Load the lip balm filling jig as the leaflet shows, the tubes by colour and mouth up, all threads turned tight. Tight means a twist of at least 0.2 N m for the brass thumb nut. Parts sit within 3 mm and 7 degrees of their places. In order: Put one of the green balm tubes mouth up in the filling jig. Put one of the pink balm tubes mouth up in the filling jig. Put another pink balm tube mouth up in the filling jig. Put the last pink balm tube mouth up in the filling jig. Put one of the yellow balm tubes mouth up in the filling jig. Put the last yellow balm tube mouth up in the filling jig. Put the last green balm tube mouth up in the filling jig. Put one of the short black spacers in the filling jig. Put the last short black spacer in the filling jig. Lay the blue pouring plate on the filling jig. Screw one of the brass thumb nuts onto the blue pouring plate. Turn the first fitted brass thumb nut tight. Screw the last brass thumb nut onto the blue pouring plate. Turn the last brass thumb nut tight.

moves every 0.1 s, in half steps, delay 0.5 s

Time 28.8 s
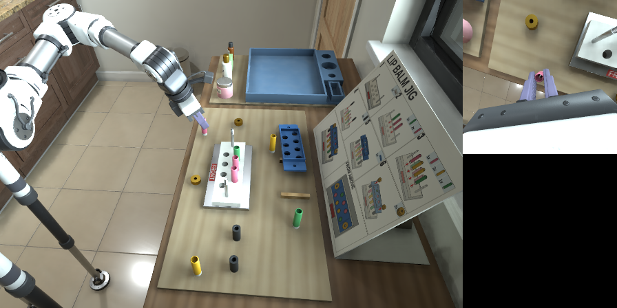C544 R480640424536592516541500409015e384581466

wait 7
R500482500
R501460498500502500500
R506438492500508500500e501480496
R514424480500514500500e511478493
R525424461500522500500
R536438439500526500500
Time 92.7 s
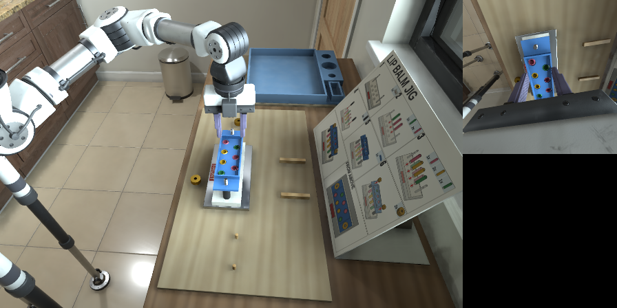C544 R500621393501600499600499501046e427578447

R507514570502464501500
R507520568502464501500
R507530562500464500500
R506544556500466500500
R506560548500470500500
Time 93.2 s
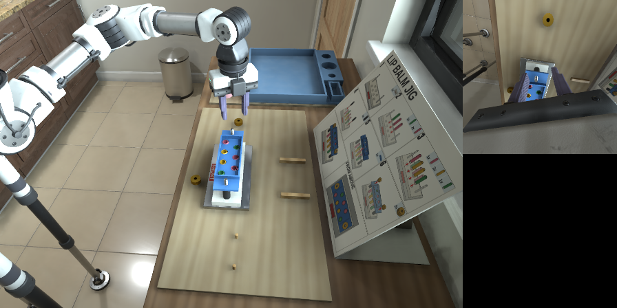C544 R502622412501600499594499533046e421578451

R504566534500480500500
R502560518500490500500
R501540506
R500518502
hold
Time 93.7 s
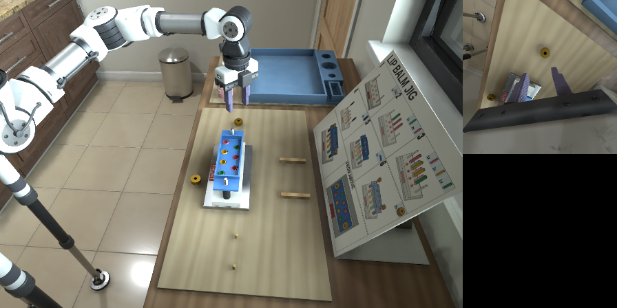C544 R504628429500600499579500562046e417581454

hold
R500500500
hold
hold
R500514500
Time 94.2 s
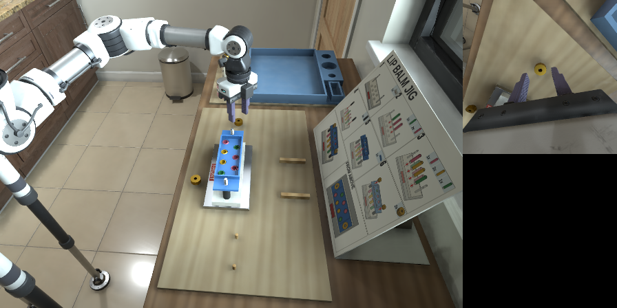C544 R505641434500600499572500569046e417586456

R502526501
R502530501
R500524500
hold
R500504500
hold
R500500500500500500475
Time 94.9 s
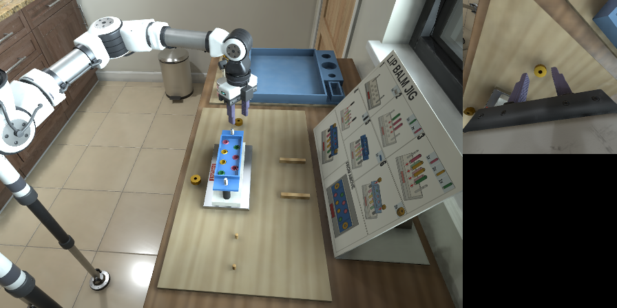C544 R505643434500600499572500569046e417588456

hold
hold
hold
hold
hold
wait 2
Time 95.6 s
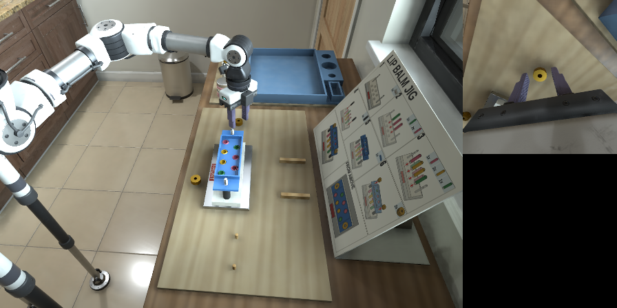C544 R505647434500600500572500569046e417589456

R500500500500500500494
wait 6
R500482500
R500460500e500488498
R500432498502506500500
R499416494500510500500
R498406484500516500500
R497406472500522500500
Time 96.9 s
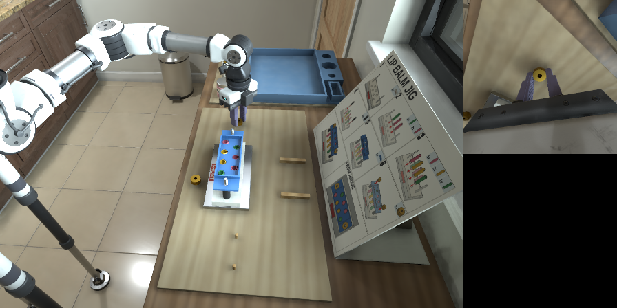C544 R505647434500600500572500569025e417589456

R494414452500524500500
R492430434500522500500
R488458419500522500500
R488484410500522502500
R489500422500516502500
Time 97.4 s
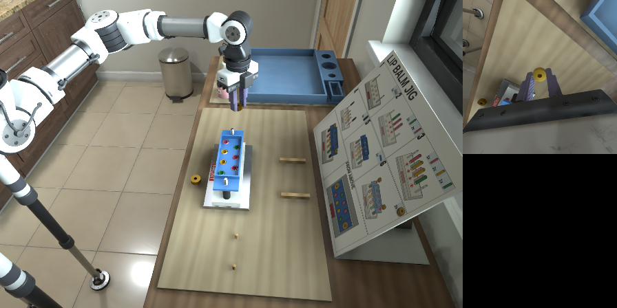C544 R505629433501600500577500564025e417581455

R491504438498508500500
R493506456498504500500
R497506470
R499508480e508508498
R499508486e506510500
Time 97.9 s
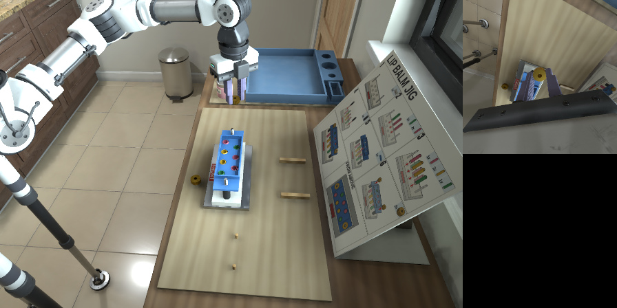C544 R502614415501600500588499547025e420573450

R500506494
R500504498
R500504498
hold
hold
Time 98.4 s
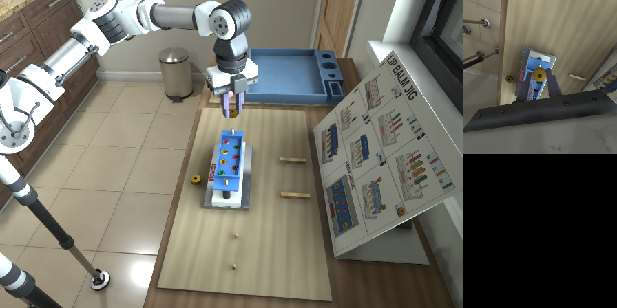C544 R500616404500600500590500543025e423573448

hold
hold
R500502500
R500506498
R500508498
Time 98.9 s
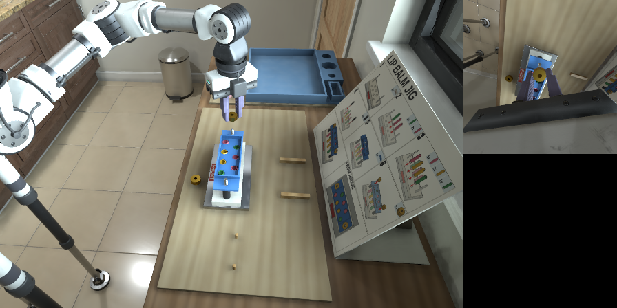C544 R500617403500600500590500543025e424574448

R500510500
R500512500
R500512500
R498510500
R498510500
R500510500
R500510500
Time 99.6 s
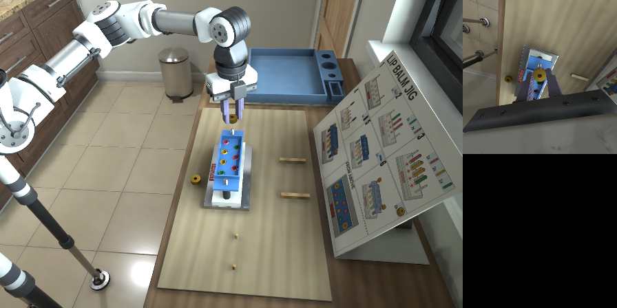C544 R500619402500600500590500543025e424575449

R500510500
R500512500
R500512500
R500510500
R500510500
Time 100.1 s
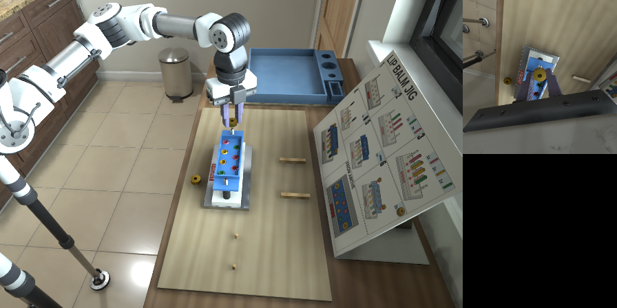C544 R500622402500600500590500543025e423576449

R500510500
R500512500
R500512500
R500508500
hold
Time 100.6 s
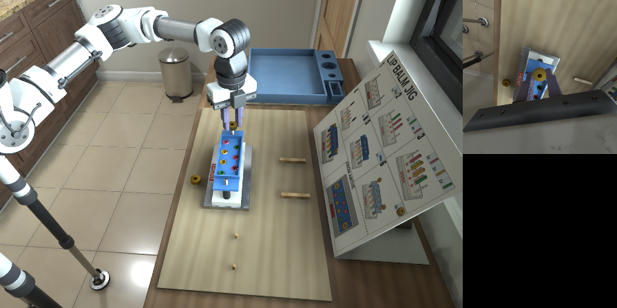C544 R500625402500600500590500543025e423578450

R500500500
hold
hold
R500500500500526498500
R502502500500556498500
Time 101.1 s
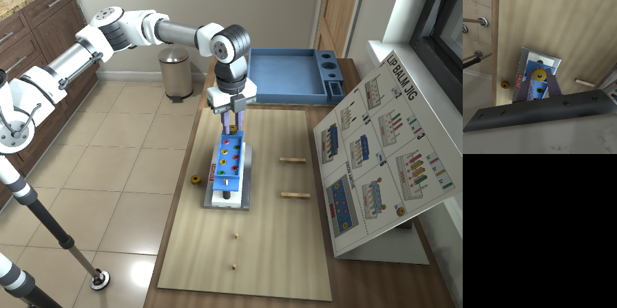C544 R500627402500600500590500543025e424579450

R502502500500582498500
R502502500501598498500
R502502500501606498500e505524503
R502502500500608498500
R502502500500610498500
R502502500500610498500
R504502499500610498500
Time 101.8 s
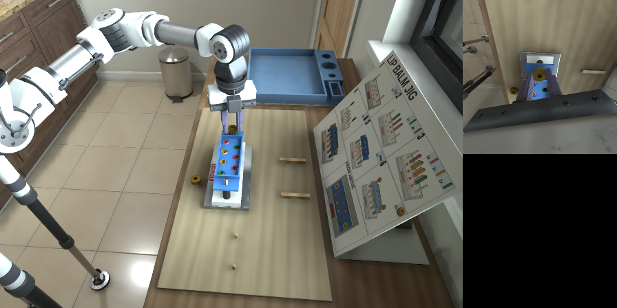C544 R500627402500600500600500509025e424581450

R504502499500610500500
R504502499500608500500e500492498
R504502499500608498500
R503502497500610498500
R503502497500610498500
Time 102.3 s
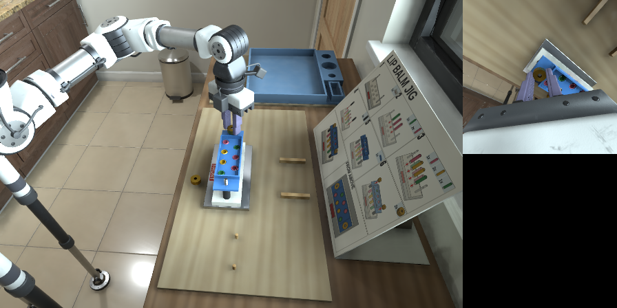C544 R500628402501600500563500423024e425585451

R503502497500610498500
R503502497500610500500e500488498
R503502497500610500500
R503502497500608498500
R503502497498608499500
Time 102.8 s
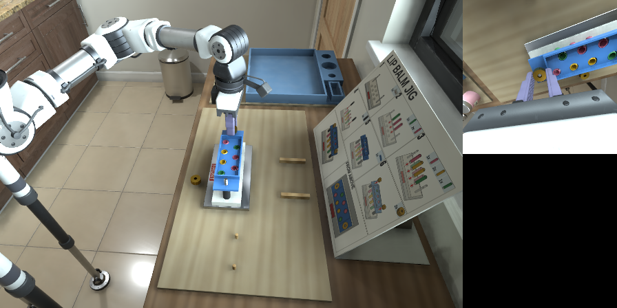C544 R500628403501600500471500404024e425586451

R503502495500610500500
R503502495500610500500e500490498
R501502496500610500500e496482499
R501502496500610500500
R501502496500610500500
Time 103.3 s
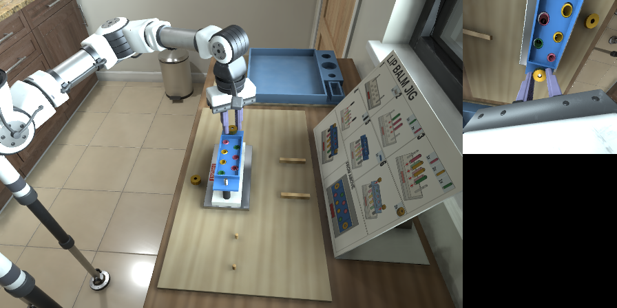C544 R500628403501600500404501472024e425586451

R501502496498610500500
R501502496500610500500
R501502496500610500500
R501502498500604500510
R501502498500578500508
